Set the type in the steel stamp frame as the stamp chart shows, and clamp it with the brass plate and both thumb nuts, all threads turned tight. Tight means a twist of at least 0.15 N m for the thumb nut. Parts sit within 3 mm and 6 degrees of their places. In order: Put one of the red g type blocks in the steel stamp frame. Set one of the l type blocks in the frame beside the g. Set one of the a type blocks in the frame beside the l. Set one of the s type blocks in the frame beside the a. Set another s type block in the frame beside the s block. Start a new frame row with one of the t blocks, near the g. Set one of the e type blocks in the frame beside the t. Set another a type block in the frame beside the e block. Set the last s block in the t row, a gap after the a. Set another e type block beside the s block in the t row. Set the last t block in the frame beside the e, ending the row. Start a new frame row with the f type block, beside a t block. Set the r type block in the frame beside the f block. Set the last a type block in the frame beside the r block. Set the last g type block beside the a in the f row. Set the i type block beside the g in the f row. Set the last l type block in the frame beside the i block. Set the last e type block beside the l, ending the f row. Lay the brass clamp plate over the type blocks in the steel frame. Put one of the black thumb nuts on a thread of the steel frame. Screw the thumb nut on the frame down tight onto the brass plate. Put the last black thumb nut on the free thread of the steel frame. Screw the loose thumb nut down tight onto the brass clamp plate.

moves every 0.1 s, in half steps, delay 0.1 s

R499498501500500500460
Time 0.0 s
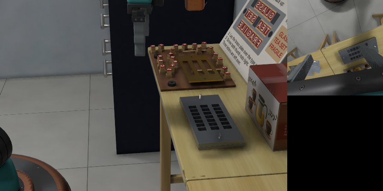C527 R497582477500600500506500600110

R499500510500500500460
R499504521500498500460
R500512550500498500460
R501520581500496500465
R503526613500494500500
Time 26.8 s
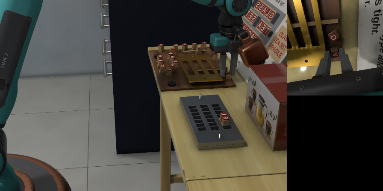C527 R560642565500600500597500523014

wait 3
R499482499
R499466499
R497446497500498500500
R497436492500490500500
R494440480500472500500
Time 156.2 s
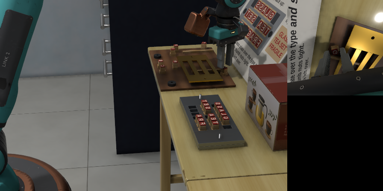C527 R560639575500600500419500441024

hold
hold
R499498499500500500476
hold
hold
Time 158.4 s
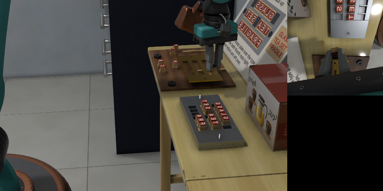C527 R544624535500600501406500465014

R442506354497528500500
R444512361500528500500
R453526384500522500500
R464536410500518500500
R476544444
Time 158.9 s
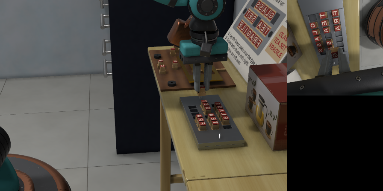C527 R534627508500600501401500484014

R486540471499506501500
R494528489
hold
hold
hold
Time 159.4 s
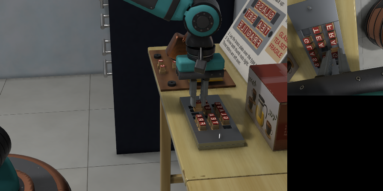C527 R532634503500600500401500487014

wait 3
R497498503
hold
hold
R499498501
hold
hold
R500506500491500492500
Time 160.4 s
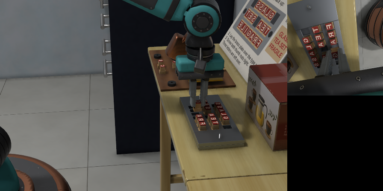C527 R531634503500600500401500487014

R500514500484500485500
R499520501480500481500
R497522503481502482500
R497518500487502488500
R497514500
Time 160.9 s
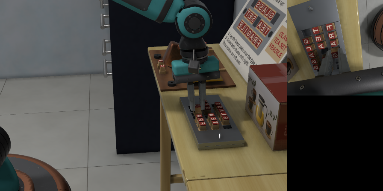C527 R532637503509599490401508488014

R496508502
hold
R496502502504498501500
R499506501510498507500
R500512500516498515500
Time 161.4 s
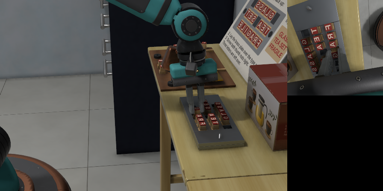C527 R531639503510599489401509487014

R501514499522500521500
R501512499517500517500
R500506500512500511500
hold
hold
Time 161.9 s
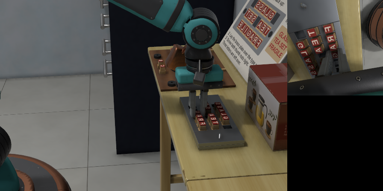C527 R532641503500600500401500487014

hold
R499498501500500500510
R499498501500500500507
R499498501
hold
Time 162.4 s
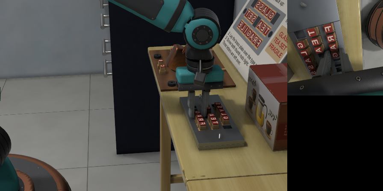C527 R532641503500600500401500487021

R497496500
R497484500
R499470501
R499450513
R495438531
R492440567500502500500
R489450602
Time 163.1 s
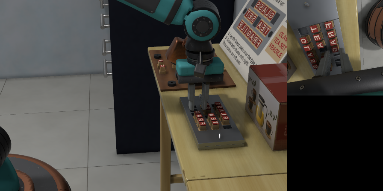C527 R532635505500600500401500487021

R485464632500504500500
R484472650500504500503
R483478657501504499500
R483482660501504499500
R482486662501504499500
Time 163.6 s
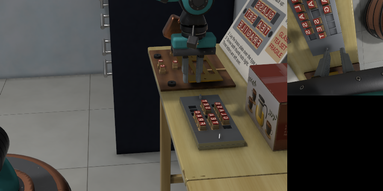C527 R529628530500600499401500490024

R482488662503504500500
R483490663501504501500
R482492662501504501500
R483494663503504500500
R482496662501504499500
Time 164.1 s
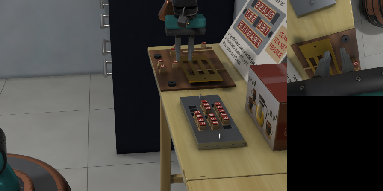C527 R526626562500600499400500493024

R482500662503504500500
R483500663503504500500
R483504660503504500500
R483508657503504500500
R485518638500504500500
